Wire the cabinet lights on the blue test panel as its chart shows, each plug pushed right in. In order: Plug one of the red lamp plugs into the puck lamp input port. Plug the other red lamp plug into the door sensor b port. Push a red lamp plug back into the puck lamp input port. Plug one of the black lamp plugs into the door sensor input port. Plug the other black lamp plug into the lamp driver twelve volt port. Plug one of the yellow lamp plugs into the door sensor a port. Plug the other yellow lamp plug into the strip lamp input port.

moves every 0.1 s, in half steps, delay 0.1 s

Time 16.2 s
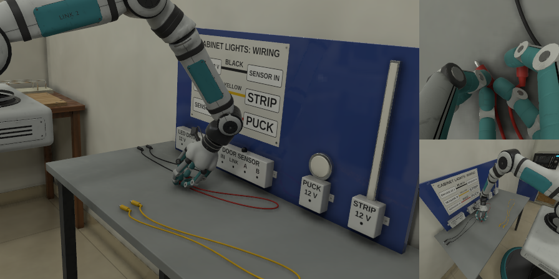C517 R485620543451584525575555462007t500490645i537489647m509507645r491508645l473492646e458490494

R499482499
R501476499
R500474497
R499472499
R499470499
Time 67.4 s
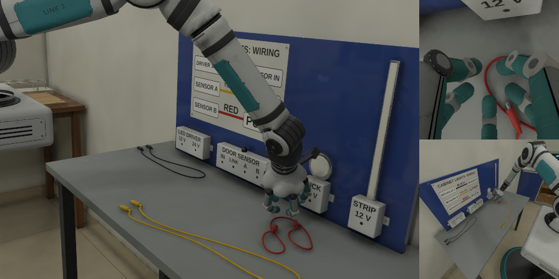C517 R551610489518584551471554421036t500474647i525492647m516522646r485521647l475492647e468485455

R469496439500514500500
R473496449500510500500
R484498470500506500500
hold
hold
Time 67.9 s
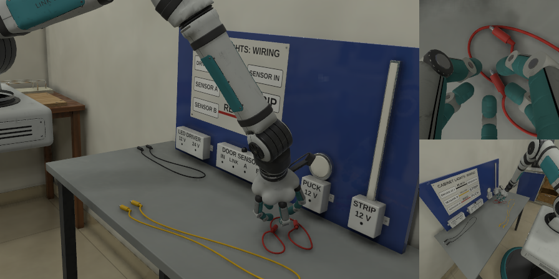C517 R545609476524584549463554425036t500474647i525492647m516522646r485521647l475492647e465479449

hold
R499504510t500498500i502499500m501501500r499502500l498499500
R499512518t500497500i503499500m502502500r498503500l497499500
R501516523r498502500
R502514521
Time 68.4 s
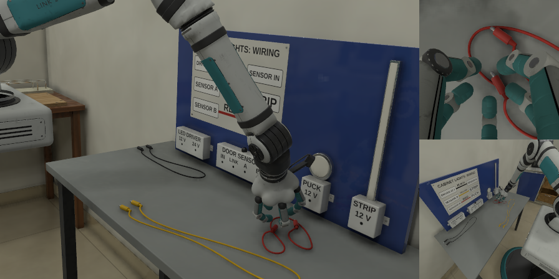C517 R546611478523584549463554425039t500472647i526492647m516522646r484522646l474491647e465480450

R502516513
R499518504
R497516500
R497512500
R497510500
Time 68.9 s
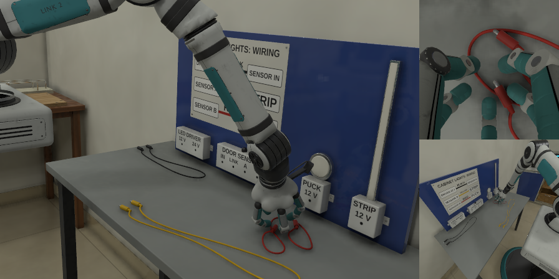C517 R546616481523584549463554425042t500471647i528491647m517524647r483523647l472491647e467484451

R497506500
hold
R499498499
hold
hold
Rt500502500i498501500m499499500r501499500l502501500
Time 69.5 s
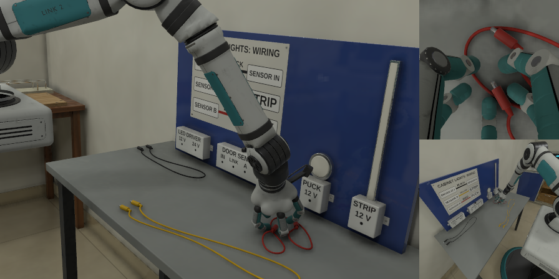C517 R546618481523584549463554425042t500471647i528491647m517524647r483523647l472491647e468486451

R497500497t500505500i495502500m497496500r503496500l505502500
R497502497t500508500i492503500m495493500r505493500l508503500
R497502497t500505500i495501500m494492500r503496500l505501500
R497500497t500505500i494502500m497496500r503496500l505502500
R496500496t500501499i498500499m499499499r501498499l502500499
Rt500507497i489503495m494492495r507491495l511503495
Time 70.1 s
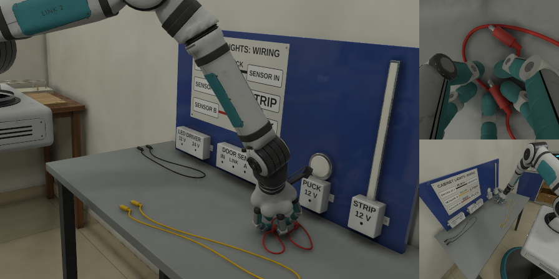C517 R546619481523584549463554425027t500479647i521493647m513516647r486518647l479493647e468486451

Rt500514492i480506488m487484488r513483488l520506488
Rt500519489i474509482m482478482r518478482l526509482
Ri481507486m483483484l519507486
Rt500510495i486505490m485486487r515486487l514505490
Rt500506497i489504493m487489490r513489490l511504493
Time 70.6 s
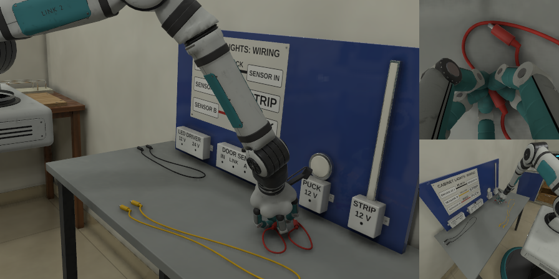C517 R546619480523584549463554425010t500489641i508497641m511508643r489508643l492497640e468486451

Rt500503498i506498505m489492493r511492493l494498505
Ri511496504l488496504
Ri511497503
Ri511497503r511493493l489497503
Ri511498503m489495494r511495494l490498503
